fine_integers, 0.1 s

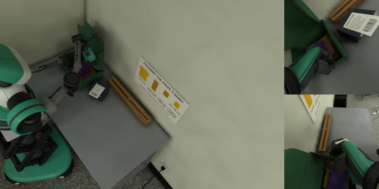R 614 66 273, 56 21 -80, -19 -91 -37, 31, tips 14 25 124, 21 69 125, 4 72 125, -12 74 121, -28 71 109. L 456 110 95, -31 0 -95, -95 0 31, 0, tips 16 -40 123, 21 -53 125, 4 -55 124, -13 -55 123, -27 -53 109. Base. Camera -49 -825 1534, 48 30 -82, 74 -64 19
61363,6558,27259,-26853,4249,-7908,3089,1438,2454,12418,2111,6855,12496,415,7232,12479,-1220,7432,12078,-2765,7093,10920,45579,10960,9483,20471,-20521,-3305,0,1554,-3983,12326,2124,-5342,12486,359,-5488,12409,-1281,-5461,12304,-2736,-5252,10933,0,0,0

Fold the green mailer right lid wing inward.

61348,6579,27262,-26844,4258,-7918,3600,1538,1954,12418,2111,7455,12496,416,7432,12479,-1120,7832,12078,-2765,7693,10920,45538,10939,9534,20475,-20496,-3325,0,1755,-5677,11629,2031,-4358,12089,459,-5288,12309,-1297,-5236,12216,-2738,-5246,10934,-9,-12,2
